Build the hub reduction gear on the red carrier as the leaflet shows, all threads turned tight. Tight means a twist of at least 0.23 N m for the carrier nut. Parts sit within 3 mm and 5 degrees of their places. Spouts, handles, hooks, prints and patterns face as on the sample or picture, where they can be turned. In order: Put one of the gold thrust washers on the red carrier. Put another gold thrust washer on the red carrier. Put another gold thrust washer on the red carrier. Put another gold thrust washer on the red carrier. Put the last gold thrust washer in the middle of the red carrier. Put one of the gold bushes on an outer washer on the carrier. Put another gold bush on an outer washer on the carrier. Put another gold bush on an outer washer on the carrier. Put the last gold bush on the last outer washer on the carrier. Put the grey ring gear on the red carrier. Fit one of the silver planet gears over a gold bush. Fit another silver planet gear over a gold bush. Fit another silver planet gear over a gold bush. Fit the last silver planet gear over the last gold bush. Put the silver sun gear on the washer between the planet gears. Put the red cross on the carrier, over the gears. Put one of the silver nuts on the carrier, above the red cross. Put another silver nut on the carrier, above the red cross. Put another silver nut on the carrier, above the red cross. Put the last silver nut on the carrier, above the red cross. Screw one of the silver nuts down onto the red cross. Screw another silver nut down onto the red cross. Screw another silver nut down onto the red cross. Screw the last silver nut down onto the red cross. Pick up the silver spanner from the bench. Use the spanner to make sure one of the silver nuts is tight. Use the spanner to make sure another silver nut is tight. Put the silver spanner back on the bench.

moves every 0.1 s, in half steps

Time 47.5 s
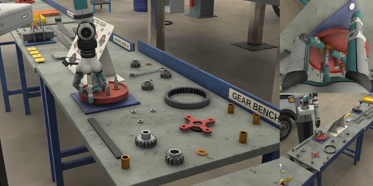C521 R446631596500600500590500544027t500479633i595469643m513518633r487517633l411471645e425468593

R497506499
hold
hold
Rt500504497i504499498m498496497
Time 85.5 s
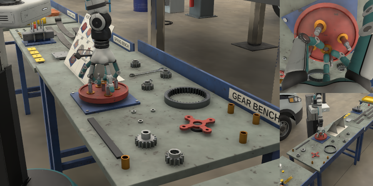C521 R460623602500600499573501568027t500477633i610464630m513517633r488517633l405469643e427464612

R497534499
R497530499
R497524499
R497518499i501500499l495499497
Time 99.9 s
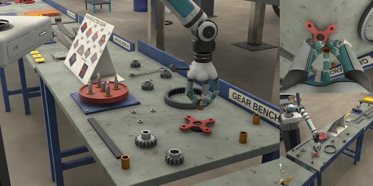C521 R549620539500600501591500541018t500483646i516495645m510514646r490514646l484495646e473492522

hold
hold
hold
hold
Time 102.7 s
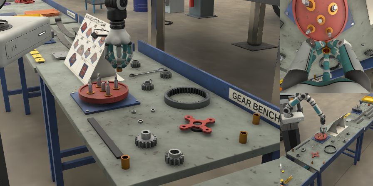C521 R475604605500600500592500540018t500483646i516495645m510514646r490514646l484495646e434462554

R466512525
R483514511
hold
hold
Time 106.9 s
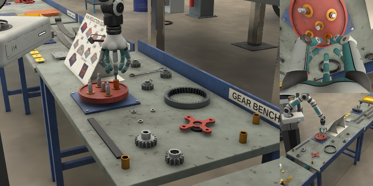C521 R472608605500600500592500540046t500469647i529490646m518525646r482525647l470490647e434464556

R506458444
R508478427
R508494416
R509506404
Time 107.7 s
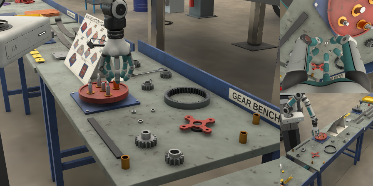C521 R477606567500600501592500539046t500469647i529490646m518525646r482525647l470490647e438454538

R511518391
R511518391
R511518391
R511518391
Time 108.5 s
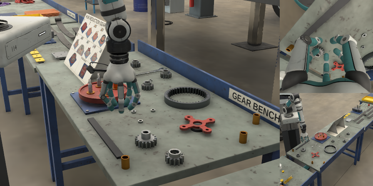C521 R482615521500600501592500540046t500469647i529490646m518525646r482525647l470490647e451455514

R511518391
R511518391
R512518393
R512520393
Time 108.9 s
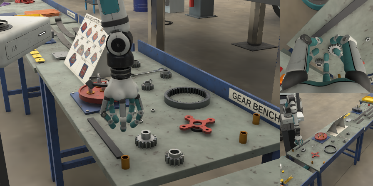C521 R485619498500600501592500540046t500469647i529490646m518525646r482525647l470490647e456459498

R513522395
R512524405
R508528423
R503528448
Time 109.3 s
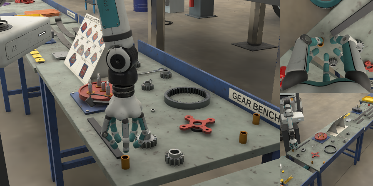C521 R487625478500600501592500540046t500469647i529490646m518525646r482525647l470490647e459465484

R502524471
R499514489
R499506498
hold
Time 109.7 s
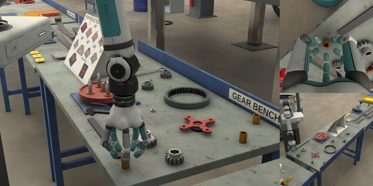C521 R487629474500600500592500540046t500469647i529490646m518525646r482525647l470490647e460468481

hold
hold
R495518498t500504500i498501501m498497500r503497500l504501500
R492536498t500507500i495502501m496494500r505494500l507502500
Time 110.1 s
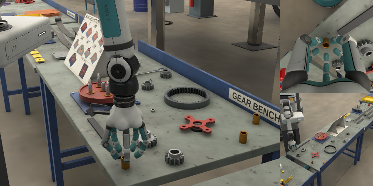C521 R487630474500600500592500539045t500470647i529490646m518525646r482524647l471491647e461469481

R495530498t500510500i491503500m495492500r506491500l510503500
R497510499t500511500i489504500m494491500r507491500l511504500
Rt500506500i494502500m497496500r504495500l506502500
Rt500505500i495502500m497496500r503496500l505502500
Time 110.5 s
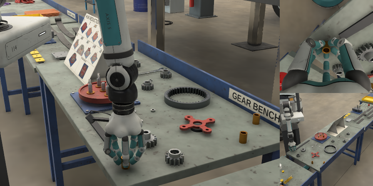C521 R487634474500600500592500539023t500481647i519494647m512516647r489516648l481494647e463473480

Rt500502498i497501498m498498498r503496497l504501498
Rt500506497i493502496m496494496r505492495l508502496
Rt500504497i495502497m497496497r504494496l505502496
R499496498t500505497i494502496m497496497r504494496l505502496
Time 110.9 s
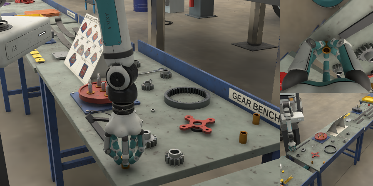C521 R487634474500600500592500539020t500482646i518494646m511515646r490514647l484494646e463473480

R497488499t500507496i492503495m495494496r506492494l508503495
R496476502i491503495m494493496r506491494
R496460509
R494446519l509503496
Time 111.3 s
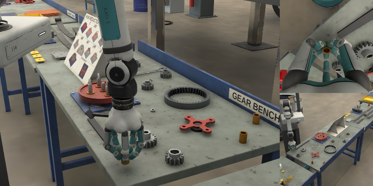C521 R487631474500600500592500539019t500483646i517495645m511515645r490514646l484495645e461469482

R491442534t500508496i489503495m494491495r508489494l510504495
R487446551t500509495i487503493m493490493r509488492l512504493
R485458568t500511494i486504492m492489492r510487491l513505492
R484466582
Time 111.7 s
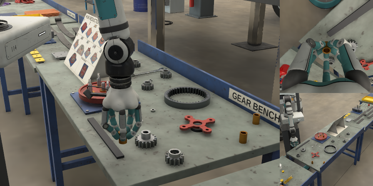C521 R484619485500600500592500539018t500483646i517494646m511514645r490514646l484495645e455459490

R480474593
R477480599l513504493
R476484602
R479482603
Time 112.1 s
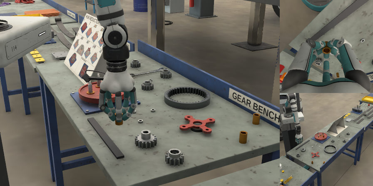C521 R481614507500600499592500539018t500483646i517495645m511514645r490514646l484495645e451454505

R478482601
R478482601
R478484601
R479484603
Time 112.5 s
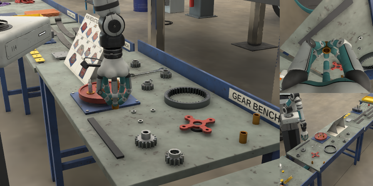C521 R476611529500600499592500540018t500483646i517495645m511514645r490514646l484495645e445452519

R479482603
R479482603
R478482601
R479482603
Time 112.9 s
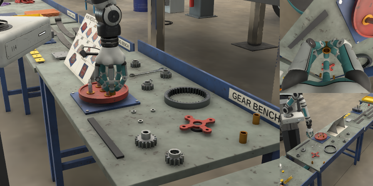C521 R473608549500600499592500539018t500483646i517495645m511514645r490514646l484495645e439451531

R479482603
R478484601
R477486599
R480488596
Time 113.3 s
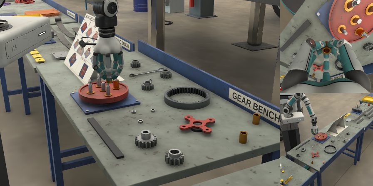C521 R469605571500600499592500539018t500483646i517495645m511514645r490514646l484495645e433452541

R484496582
R487506564
R492512539
R494514517
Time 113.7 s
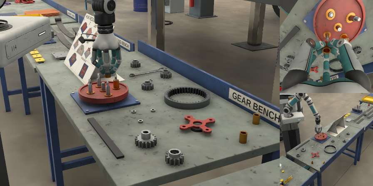C521 R466605588500600499592500539018t500483646i517495645m511514645r490514646l484495645e431456548

R497508504
Ri486503492m491490493l512504493
hold
hold
hold
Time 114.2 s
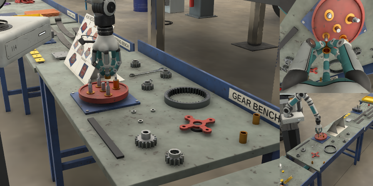C521 R465607589500600500592500539018t500483646i517494645m510514645r490514646l484495645e431457549

R498504496
R495512496
R496522497
R499530498
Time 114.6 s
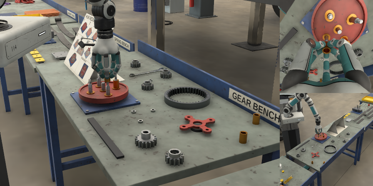C521 R465611589500600500592500539018t500483646i517494645m510514645r490514646l484495645e432458550

R499538498
R498540496
R499536498
R499532498t500509495i488502494m493492495r509489492l510503495
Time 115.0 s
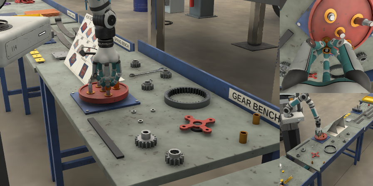C521 R465619589500600500592500539018t500483646i517494645m510514645r490514646l484495645e436464554

R497526499t500507497i491501496m494494497r507491494l507502497
R496520497t500508496m494494496
R499512498
R499508498l508503496
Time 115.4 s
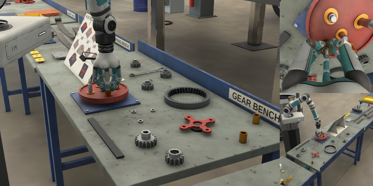C521 R465623589500600500592500539019t500483646i517494646m511514646r490514646l484494646e437468556

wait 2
Rt500507497i492502496m495495497r506493495l506502497
Rt500502499i497501499m498498499r502497499l502501499
Rt500499500i501500500m500501500r500501500l499500500
hold
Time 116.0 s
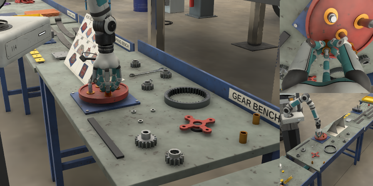C521 R465624589500600500592500539021t500481646i518494646m511515646r489515647l483494646e438468556

Rt500499500i501499500m501501500r500501500l499500500
Rt500499500i501499500r499501500
Rt500497500i503499500m502502500r498502500l497499500
Rt500495500i505498500m503504500r496504500l495498500
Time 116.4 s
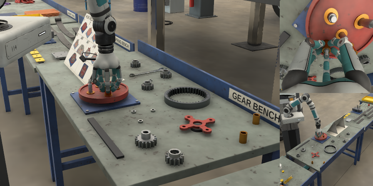C521 R465624589500600500592500539024t500480646i519493646m512516646r488516647l482494646e438468557

Ri504499500r497504500l495498500
hold
R499496498
R499486498t500499500l499500500
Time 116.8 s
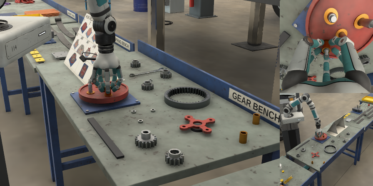C521 R465624589500600500592500539033t500476646i523492646m515520646r486520647l477492646e438468556

R499470498
R499446498
R502428495
R510426492
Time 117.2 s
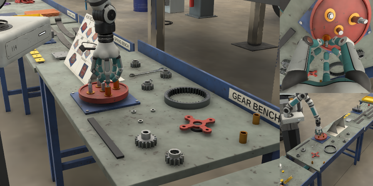C521 R466611589500600500592500539033t500475646i523492646m515520646r485520647l477492646e434461552

R520438491
R532466487
R543494483
R552526478
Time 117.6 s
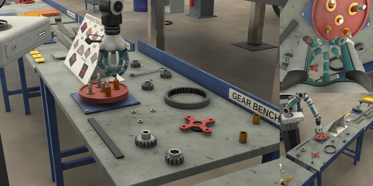C521 R474606586500600500592500539033t500475646i523492646m515520646r485520647l477492646e434457547

R556546478
R548554480
R535548485
R518534490
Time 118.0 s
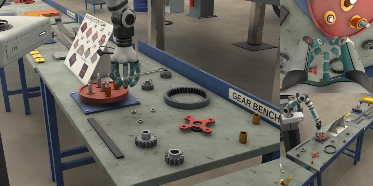C521 R483617582500600500592500539033t500475646i523492646m515520646r485520647l477492646e444466548

R506522494
hold
R499502498
hold
hold
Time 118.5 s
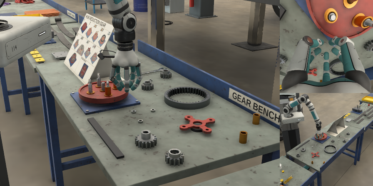C521 R484620582500600500592500540033t500475646i523492646m515520646r485520647l477492646e446468549

B501501500
B506504500
B516511500
B528519500
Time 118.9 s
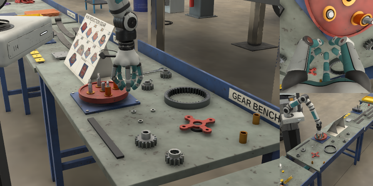C521 R485619582500600500592500539033t500475646i523492646m515520646r485520647l477492646e449468550

B537525500
B543529499
B545531499
R498496496 B544530500
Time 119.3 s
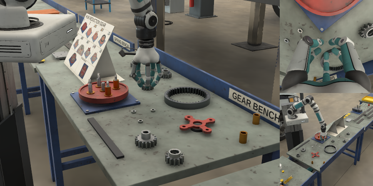C521 R504620591500600500592500539033t500475646i523492646m515520646r485520647l477492646e468468559

B538526500
B530521500
B520514500
B509506500
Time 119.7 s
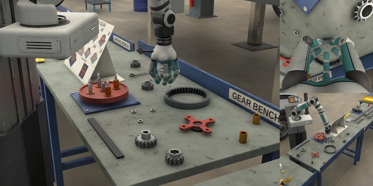C521 R522620600500600500592500539033t500475646i523492646m515520646r485520647l477492646e483468566

hold
hold
hold
hold
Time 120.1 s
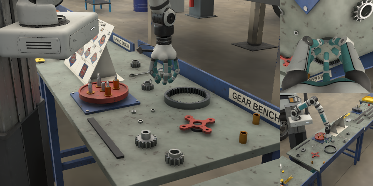C521 R521619599500600500592500539033t500475646i523492646m515520646r485520647l477492646e483468566

hold
hold
hold
hold
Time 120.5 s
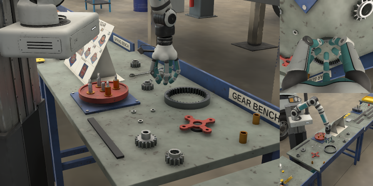C521 R522620600500600500592500539033t500475646i523492646m515520646r485520647l477492646e483468566

R512498489
R528498476
R552500458501500497500
R573500442502500495500
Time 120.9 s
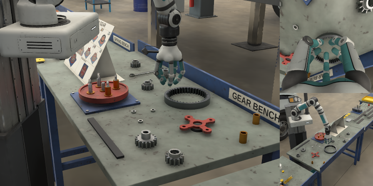C521 R528620595501600500592499539033t500475646i523492646m515520646r485520647l477492646e487469563

R584500433503498494500
R588500431504498491500
R586500432503500489500
R586498432505500488500
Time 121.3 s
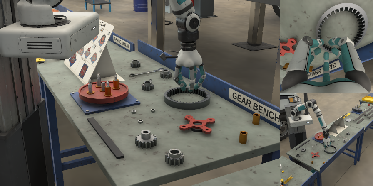C521 R547620580506600503591493540033t500475646i523492646m515520646r485520647l477492646e495471553

R586498432506498490500
R588500431504498491500
R588500431503500489500
R588500431503500489500
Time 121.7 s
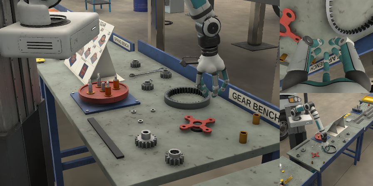C521 R567621566513599507590485540033t500475646i523492646m515520646r485520647l477492646e502476543

R588498431505498488500
R585500430503498489500
R586500432503500489500
R583504436504500491500
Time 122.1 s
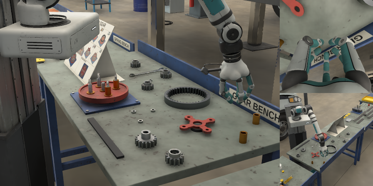C521 R586621551520597510589478541033t500475646i523492646m515520646r485520647l477492646e508482533

R569510444503500494500
R553516455502500495500
R533518473
R516516487
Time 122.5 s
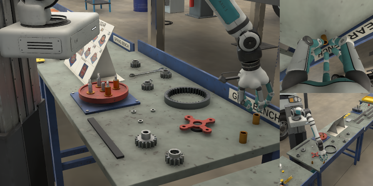C521 R598625542523597511588474540033t500475646i523492646m515520646r485520647l477492646e512491527

R504508495
R498502496
hold
hold
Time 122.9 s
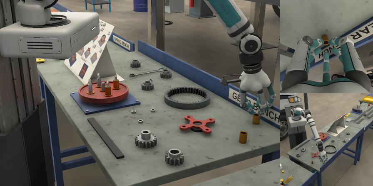C521 R599626541524597511588474540033t500475646i523492646m515520646r485520647l477492646e513493527

hold
hold
R498504501
R499512503
R499524503
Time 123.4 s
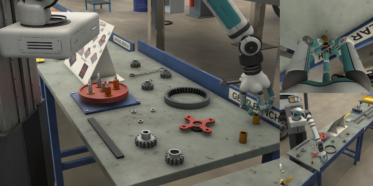C521 R600628542524597511588474540033t500475646i523492646m515520646r485520647l477492646e513494527

R497534499
R496530497
R496518497500500500500
R499506498
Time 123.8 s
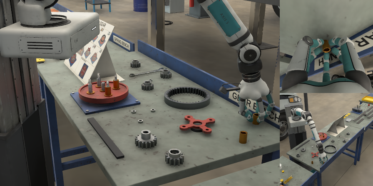C521 R599634541523597511588474540033t500475646i523492646m515520646r485520647l477492646e514499528

hold
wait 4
R496496497
hold
hold
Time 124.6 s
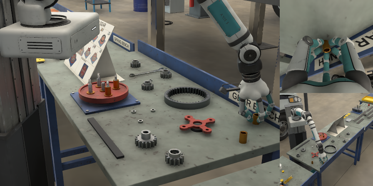C521 R599634541523597511588474540033t500475646i523492646m515520646r485520647l477492646e514499528

hold
Rt500503500i498501500m498499500r502497500l502501500
Rt500504500i496501500m498497500r503496500l504501500
Rt500504500r503496500
Rt500504500i496501500m498497500r503496499l504501500
Rt500504500i496502500m498497500r503497499l504502500
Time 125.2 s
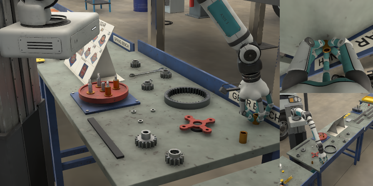C521 R599634541523597511588474540025t500479646i520493646m513517646r488516647l480493646e514499528

Rt500504500i496502500m498497500r502497500l504502500
Rt500501500i499501500m499499500r500499500l501501500
Rt500504498i494502497m496496497r504494496l505501497
Rt500508495i488503493m493491493r508489492l511503493
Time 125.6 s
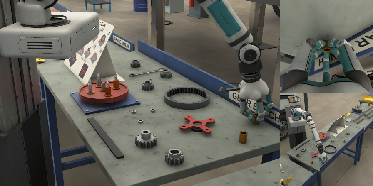C521 R599634541523597511588474540022t500481647i518494647m512516646r489515647l483495646e514499528

Rt500510494i485504491m491488492r510487491l514504492
R497494499t500510494l513505492
R497484499
R489470501
